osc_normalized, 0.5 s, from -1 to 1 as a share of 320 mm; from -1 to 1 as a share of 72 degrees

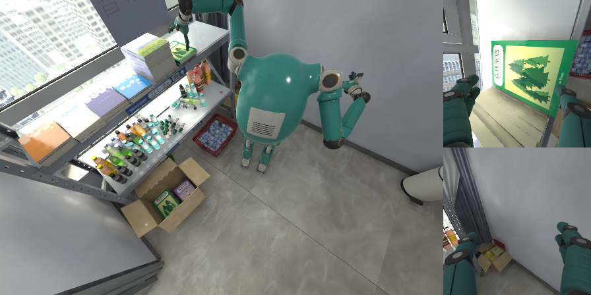R 331 -386 1000, 91 41 -7, 40 -91 -9, 126, tips 0 -75 146, 12 74 147, -12 74 147. L 154 659 1199, 20 56 -80, -23 -77 -60, 126, tips 0 72 146, 12 -71 146, -12 -71 147. Base. Camera -766 -9 1692, 44 23 -87, 34 -94 -8

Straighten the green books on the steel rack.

[0.000, 0.000, 0.000, 0.000, 0.000, 0.000, -1.00, 0.000, 0.000, 0.000, 0.000, 0.000, 0.000, 0.000, 0.000, 0.000, -0.017, -0.058, -0.099, -0.003, 0.000, 0.000, -1.00, 0.000, 0.000, 0.000, 0.000, 0.000, 0.000, 0.000, 0.000, 0.000, 0.000, 0.000, 0.000]
